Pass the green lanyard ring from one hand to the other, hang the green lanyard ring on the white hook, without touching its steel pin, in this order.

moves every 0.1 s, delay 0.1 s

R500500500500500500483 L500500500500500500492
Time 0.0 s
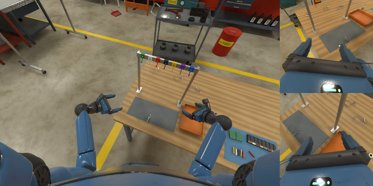C554 R583679346470566568587490548094e556653241 L466678356569551552550519416094e449653249

R499498500501499499500 L507501499499499500500
R499494500502497498461 L517503498499498499479
R498489500503495497500 L530507496498497499500
R496485501505493496460 L541510495497496499487
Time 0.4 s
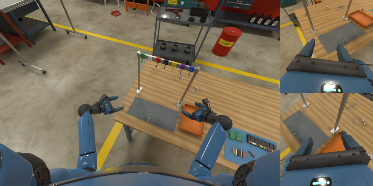C555 R583678346469566569586488550094e556653241 L470679355568551553552518416073e449653247

R495483501506492496460 L547514493496496499500
R495482501506492496460 L547516492496496498487
R494482502506491496466 L546519492497496498500
R493482502505491495473 L546521493497496498488
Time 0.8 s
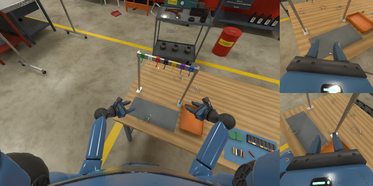C554 R580670347465562570578477559033e556653242 L492686353566553554557511419047e449653242

R494484502505493496500 L544524494496496498500
R496489501504495498500 L542527495496496498500
R498494501502497499500 L539531497496495498500
L535536500496495499500
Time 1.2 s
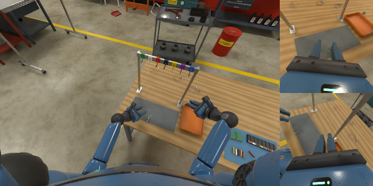C554 R578664347461559571570469564013e557653243 L511698351564554555563505422035e449653243

R500499500 L526534501496496499500
L515527502497497499500
L507517502498498499500
hold
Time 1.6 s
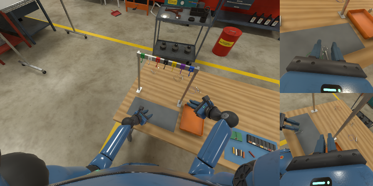C555 R578664347461559571570469565013e557653243 L521711351561556556567500426035e452652249

hold
hold
L500502500
L503509502
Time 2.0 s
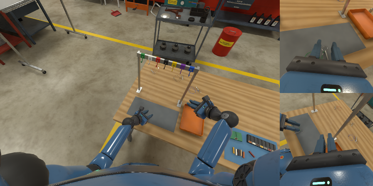C554 R578664347461559571570469565013e557653243 L521712351561556556567500426035e452652251

L505516504500499500500
L503519503
L501516502
L500512500
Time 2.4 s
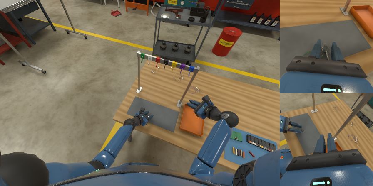C555 R578664347461559571570469565013e557653243 L522719352561556556568500427035e454652254

L500507500
L500504500
R500500500
hold
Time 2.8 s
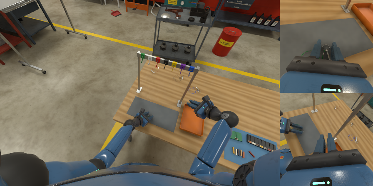C554 R578664347461559571570469565013e557653243 L523721353561556557568500427035e455652256

L500502499499500501485
hold
L500502499500500500500
hold
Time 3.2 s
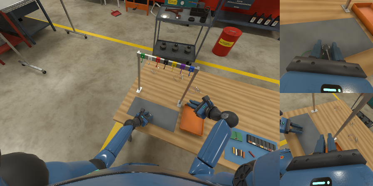C554 R578664347461559571570469565013e557653243 L523721353561556557568500427035e455652256

hold
hold
R500499500500499499500 L500500500
R498495501502497498500 L500493500
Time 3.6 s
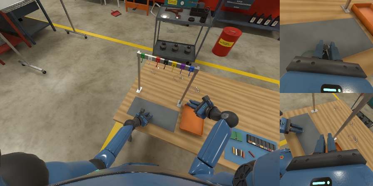C554 R578664347461559571570469565013e557653243 L523721353561556557568500427024e455652256

R496489501505494497500 L500483500
R493481501507490495500 L500468500500501499500
R490476501508487493500 L501456500499502498500
R487474502509486492500 L501452500497505497500
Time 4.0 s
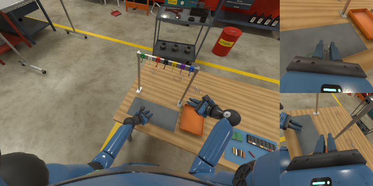C555 R576659348457556571562461568013e558653244 L523713353561556556568500426024e453652252

R486474504510486492500 L502451501495507495500
R484474504510486492500 L502451501495508493500
R482475504509486493500 L503451501495509493500
R481476504509486493500 L503451502495510493500
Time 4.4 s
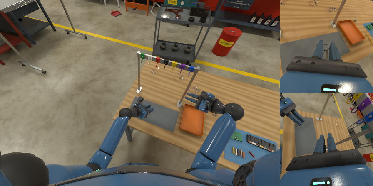C554 R569646349448551568538443573013e561652249 L523689353571554545559489420024e452652251

R480476504510486493500 L502451502494510492500
R478478505510486492500 L502450502494510492500
R477480505510486492500 L502450502494510492500
R476483505509486493500 L502450502493511491500
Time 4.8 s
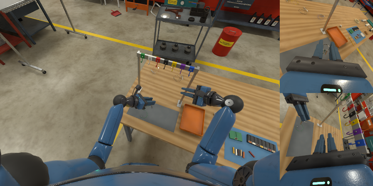C554 R560636351439548563515429569013e564652254 L524667354582548530545476414024e454652259

R474486505509486493500 L502450503493512491500
R473489505510486492500 L502451503493512491500
R472492505510486492500 L502453501492512491500
R470496505509486493500 L501456500492512490500
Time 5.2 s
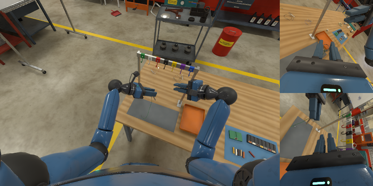C554 R548630353432547556492419558013e564651260 L525646354592539510526462411024e455648272

R470499505509487494500 L500459499493512491500
R473503505506492496500 L500471499495509493500
R478505504 L500483499497505495500
R487503501 L500492498
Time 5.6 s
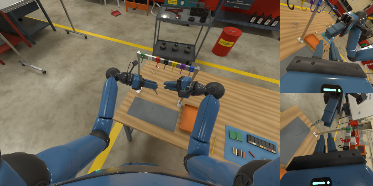C555 R535631356428547551477415547013e563650263 L525631354596528492507451413024e456643284

L501497499500501499500
R500499499500500500500 L501499499
hold
hold
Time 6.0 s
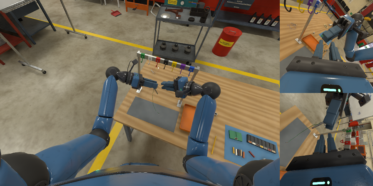C554 R533631356428547551477415547013e562650263 L525629354596526491505451413024e456643286

hold
R500500500
hold
hold
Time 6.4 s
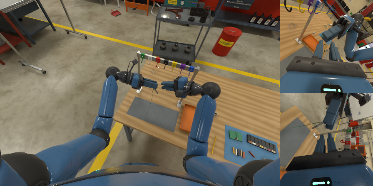C555 R533631356428547550477415547013e562650263 L525629354596526491505451413024e456643286

hold
hold
hold
hold
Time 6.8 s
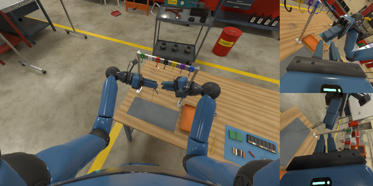C554 R533631356428547551477415547013e562650263 L525629354596526491505451413024e456643286

hold
hold
hold
hold
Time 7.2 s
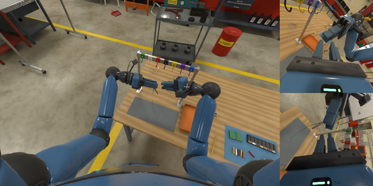C554 R533631356428547551477415547013e562650263 L525629354596526491505451413024e456643286

hold
hold
hold
hold
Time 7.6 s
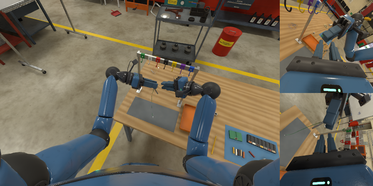C554 R533631356428547551477415547013e562650263 L525629354596526491505451413024e456643286

hold
hold
hold
hold
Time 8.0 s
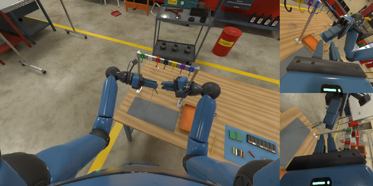C554 R533631356428547551477415547013e562650263 L525629354596526491505451413024e456643286

hold
hold
hold
hold
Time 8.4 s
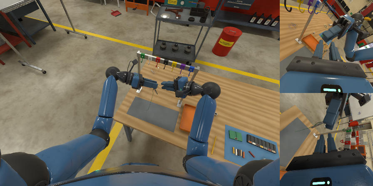C554 R533631356428547551477415547013e562650263 L525629354596526491505451413024e456643286

hold
hold
hold
hold
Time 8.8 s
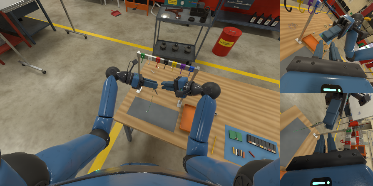C554 R533631356428547551477415547013e562650263 L525629354596526491505451413024e456643286

hold
hold
hold
hold
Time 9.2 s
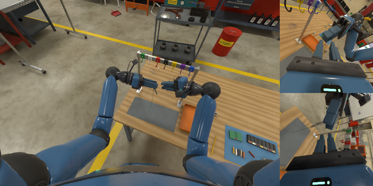C554 R533631356428547551477415547013e562650263 L525629354596526491505451413024e456643286

hold
hold
hold
hold
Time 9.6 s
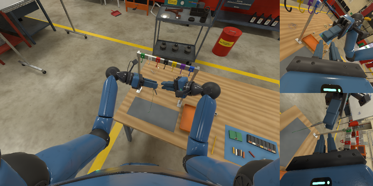C554 R533631356428547551477415547013e562650263 L525629354596526491505451413024e456643286

hold
hold
hold
hold
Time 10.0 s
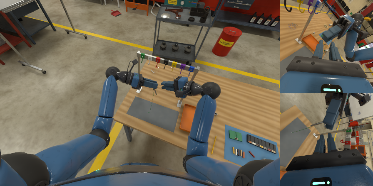C554 R533631356428547551477415547013e562650263 L525629354596526491505451413024e456643286

hold
hold
hold
hold
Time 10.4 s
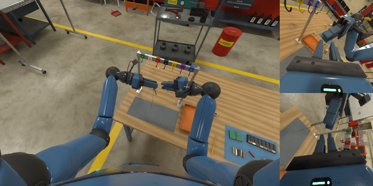C554 R533631356428547551477415547013e562650263 L525629354596526491505451413024e456643286

hold
hold
hold
hold
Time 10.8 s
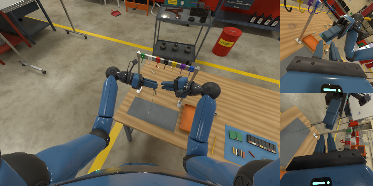C554 R533631356428547551477415547013e562650263 L525629354596526491505451413024e456643286

hold
hold
R493500499498500499500
R487501499497500499500
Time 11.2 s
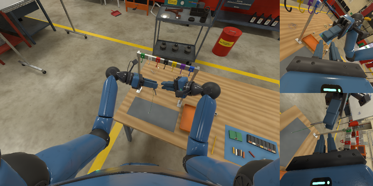C554 R533632356428548550477415547013e562650263 L525629354596526491505451413024e456643286

R487501499498500499500
R490501498
hold
R499500499
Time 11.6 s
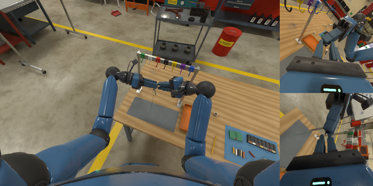C555 R528632355429550549476417549013e561650263 L525629354596526491505451413024e456643286

R500500500
R500500500500500500487
hold
hold
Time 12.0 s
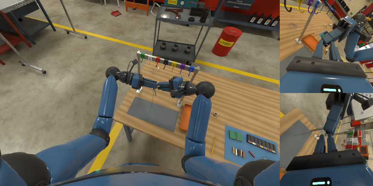C554 R528632355429550549476417549013e560650263 L525629354596526491505451413024e456643286

hold
hold
hold
hold
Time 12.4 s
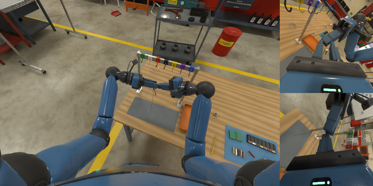C554 R528632355429550549476417549001e560650263 L525629354596526491505451413024e456643286

hold
hold
hold
hold
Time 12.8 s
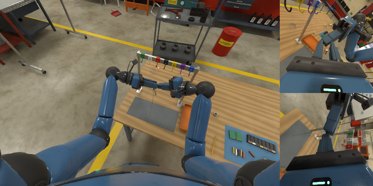C554 R528632355429550549476417550001e560650263 L525629354596526491505451413024e456643286

hold
hold
hold
hold
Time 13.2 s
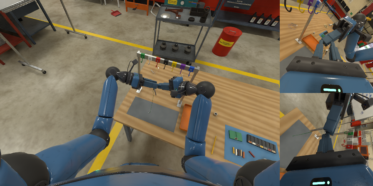C554 R528632355429550549476417550001e560650263 L525629354596526491505451413024e456643286

hold
hold
hold
hold
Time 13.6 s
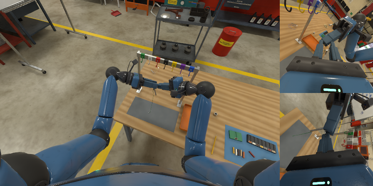C554 R528632355429550549476417550001e560650263 L525629354596526491505451413024e456643286

L500500500500500501518
hold
hold
hold
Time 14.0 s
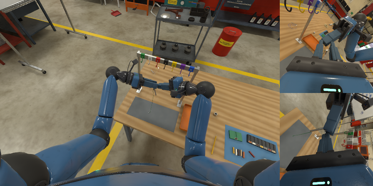C554 R528632355429550549476417549001e560650263 L525629354596527491505451413024e456643286

hold
hold
L496499500
L487497500
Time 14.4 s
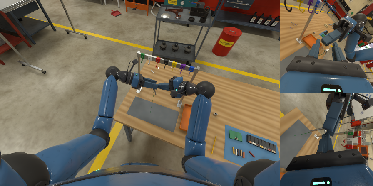C554 R528632355429550549476417549001e560650263 L525629354596527491505451413042e456643286

R500499501500501500500 L474495500500500499528
R499498504501503499500 L461496498
R497496509502507498500 L453498494500500500500
R495493516502511496500 L452502490
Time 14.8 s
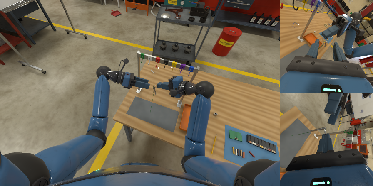C554 R527632357431550552477416549001e560650263 L511628353596526491505451413054e452643285

R493491521502514495500 L456505488
R491490523503516496500 L466506489
R490490525504516496500 L479505492
R490491527504515495500 L491502496
